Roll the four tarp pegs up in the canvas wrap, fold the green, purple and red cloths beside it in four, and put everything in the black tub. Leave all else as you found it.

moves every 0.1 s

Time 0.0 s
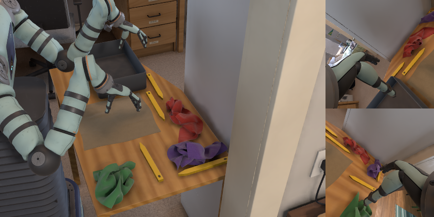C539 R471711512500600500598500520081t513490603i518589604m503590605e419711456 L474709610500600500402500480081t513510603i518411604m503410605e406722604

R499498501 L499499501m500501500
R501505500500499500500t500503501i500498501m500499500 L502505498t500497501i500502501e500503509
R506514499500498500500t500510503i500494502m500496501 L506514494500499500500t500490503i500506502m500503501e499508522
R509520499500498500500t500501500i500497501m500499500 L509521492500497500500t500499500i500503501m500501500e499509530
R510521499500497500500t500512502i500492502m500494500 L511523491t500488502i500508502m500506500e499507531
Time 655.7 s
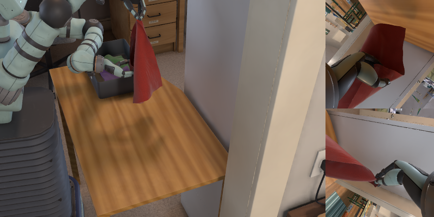C539 R484660571530558425593500537000t513540604i520543606m502538605e426631524 L476713581577506563438482577037t513485605i518436605m504436606e429709643

hold
hold
hold
hold
hold
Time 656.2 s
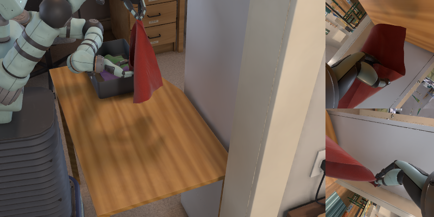C539 R484660571530559425593500537000t513540604i520543606m502538605e426631524 L476713581577506563438482577037t513485605i518436605m504436606e429709643

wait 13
L498498499t500497500i500503500m500503500
Lt500495499m500502499
L499499498t500498500i500502500m500503500
L499499498t500496500i500505500m500505500
hold
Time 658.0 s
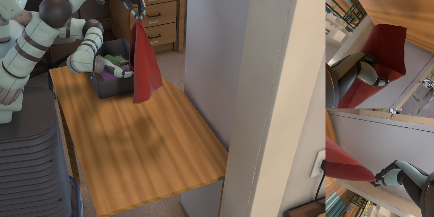C539 R484660571530559425593500537000t513540604i520543606m502538605e426631524 L476713580577506563438482577028t513481604i518441605m504441605e429709642

L498498499t500496500i500505500m500505500
L498498498t500496500i500505500m500505500
Lt499494500i500505500m500505500
L499498498t499496500i500505500m500505500
Lt500496500i500505500m500505500
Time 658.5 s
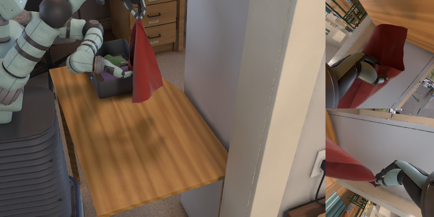C539 R484659571530558425593500537000t513540604i520543606m502538605e426631524 L475713580577506563438482577014t512475604i518449605m504448606e429709641

L499499498t500496500i500505500m500505500
Lt500495500i500505500m500506500
Lt500495500i500505500m500506500
Lt500495500i500506500m500506500
Lt500495500i500506499m500506499
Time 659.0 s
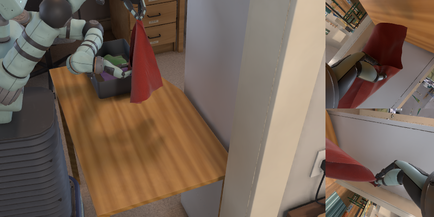C539 R484660571530559425593500537000t513540604i520543606m502538605e426631524 L476713579577506563438482577001t513469605i518455606m504456606e429709641

Lt500495500i500506498m500506499
Lt500494500i500506498
Lt500493500m500503500
Lt501489496i498506498m500503498
Lt502481492i497511495m501507496
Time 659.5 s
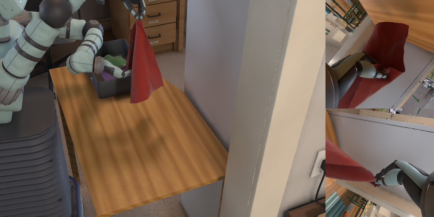C539 R484660571530558425593500537000t513540604i520543606m502538605e426631524 L476713579577506563438482577000t512467606i518458606m503459606e429709641

Lt503473489i497517492m501510495
hold
hold
hold
L498498499
